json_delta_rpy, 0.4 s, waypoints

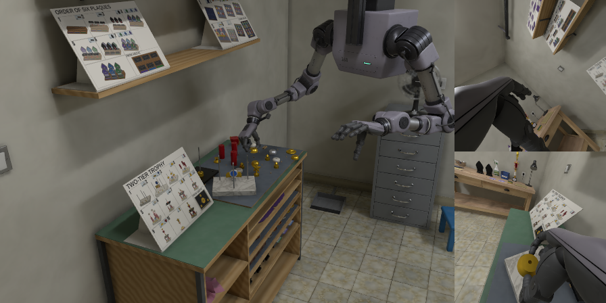R 371 -347 189, -6 32 -95, 99 16 -1, 23, tips 14 21 109, 23 73 109, 5 45 63, -12 42 56, -28 40 52. L 420 286 427, 76 4 -65, -65 20 -74, 96, tips 15 12 123, 26 -105 124, 5 -106 125, -16 -106 122, -40 -102 103. Base. Camera 1437 1214 975, -47 -80 -38, -85 52 -4

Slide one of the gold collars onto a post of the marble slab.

{"right": {"position": {"x": 131.6, "y": 20.0, "z": -7.7}, "rotation": {"roll": 0.3, "pitch": -0.5, "yaw": -1.0}, "grip": 0.08, "thumb": {"thumb_x": 3.0, "thumb_y": 11.0, "thumb_z": -3.0}, "index": {"index_x": -1.0, "index_y": -9.9, "index_z": -3.4}, "middle": {"middle_x": 0.0, "middle_y": 0.0, "middle_z": -0.1}, "ring": {"ring_x": 0.0, "ring_y": 1.0, "ring_z": 0.0}, "little": {"little_x": 0.0, "little_y": 1.0, "little_z": -1.0}}, "left": {"position": {"x": 0.0, "y": -0.1, "z": -0.1}, "rotation": {"roll": -0.1, "pitch": 0.0, "yaw": -0.1}}, "base": {"forward": 0.1, "left": -0.1, "turn_left": 0.0}}
